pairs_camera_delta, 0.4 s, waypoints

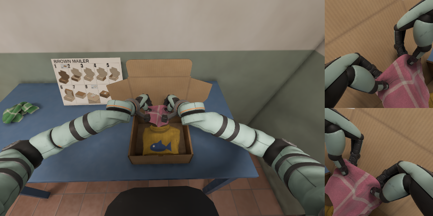R 17 0 600, -33 40 85, -8 -91 40, 0, tips 14 35 103, 17 47 104, 4 48 104. L -55 -2 602, 33 42 85, -13 91 -40, 0, tips 12 -30 105, 17 -42 105, 2 -41 106. Base. Head -2 49. Camera 701, 0 -64 -77

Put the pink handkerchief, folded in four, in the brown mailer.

R: position x=+13 y=+5 z=+37 rotation rx=+8.6 ry=-1.1 rz=-2.2 grip=-1 thumb thumb_x=+1 thumb_y=+9 thumb_z=-3 index index_x=-1 index_y=-7 index_z=-2 middle middle_x=+0 middle_y=-2 middle_z=-1 | L: position x=+9 y=+9 z=+32 rotation rx=+8.7 ry=-2.4 rz=-3.8 thumb thumb_x=+2 thumb_y=-20 thumb_z=-8 index index_x=-1 index_y=+13 index_z=-6 middle middle_x=+1 middle_y=+5 middle_z=-3 | base forward=+0 left=+0 turn_left=+0.0
